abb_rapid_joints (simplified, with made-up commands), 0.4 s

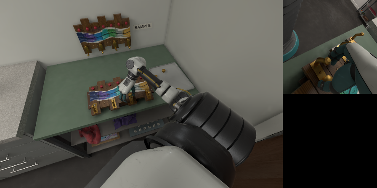R joints 11 36 96 74 -99 -75, 390 -325 51, -1 0 -100, 5 100 0, 48, tips 19 13 125, 24 76 126, 6 76 125, -10 40 66, -21 39 60. Torso joints 441. Base. Head -48 54. Camera 40 -61 685, 40 -43 -81, -74 -67 0
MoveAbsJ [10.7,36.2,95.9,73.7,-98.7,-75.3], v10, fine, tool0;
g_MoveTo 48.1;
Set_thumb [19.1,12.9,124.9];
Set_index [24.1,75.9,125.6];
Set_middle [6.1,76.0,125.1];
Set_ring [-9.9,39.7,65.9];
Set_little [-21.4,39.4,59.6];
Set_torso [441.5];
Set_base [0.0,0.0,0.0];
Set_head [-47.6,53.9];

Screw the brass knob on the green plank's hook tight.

MoveAbsJ [12.0,33.9,95.5,72.1,-99.7,-75.2], v40, fine, tool0;
g_MoveTo 30.9;
Set_thumb [13.6,29.9,122.6];
Set_index [24.0,75.9,125.6];
Set_middle [6.1,75.5,125.2];
Set_ring [-9.9,39.7,66.1];
Set_little [-21.0,39.4,59.7];
Set_base [-0.1,-0.1,0.0];
